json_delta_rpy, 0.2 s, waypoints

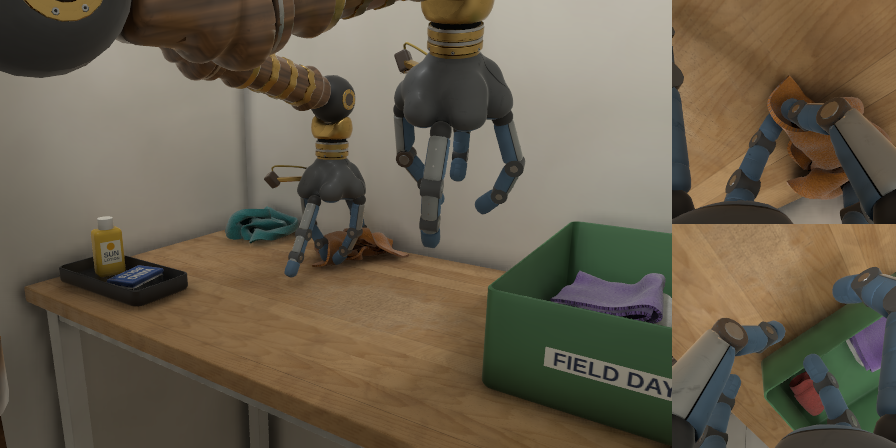R 487 -240 200, 29 11 -95, 18 -98 -6, 37, tips 0 -12 179, 72 0 179, 0 45 179, -90 0 179. L 678 49 27, 0 1 -100, 1 100 1, 2, tips 0 10 179, 129 0 171, 0 -12 181, -116 0 177. Base. Camera -181 -481 339, 83 50 -25, 52 -86 0

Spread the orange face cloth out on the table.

{"right": {"position": {"x": -0.4, "y": 0.1, "z": 0.3}, "thumb": {"thumb_x": 0.0, "thumb_y": 0.2, "thumb_z": -0.1}, "index": {"index_x": -0.4, "index_y": 0.0, "index_z": 0.0}, "middle": {"middle_x": 0.0, "middle_y": 0.6, "middle_z": -0.4}, "ring": {"ring_x": 0.4, "ring_y": 0.0, "ring_z": 0.0}}, "left": {"position": {"x": -3.0, "y": 0.4, "z": 18.0}, "rotation": {"roll": 0.0, "pitch": 0.1, "yaw": 0.0}, "grip": 0.00, "thumb": {"thumb_x": 0.0, "thumb_y": -7.7, "thumb_z": -4.2}, "index": {"index_x": 0.3, "index_y": 0.0, "index_z": -0.6}, "middle": {"middle_x": 0.0, "middle_y": 13.8, "middle_z": -8.2}, "ring": {"ring_x": 0.8, "ring_y": 0.0, "ring_z": 0.3}}, "base": {"forward": 0.0, "left": 0.2, "turn_left": 0.0}}
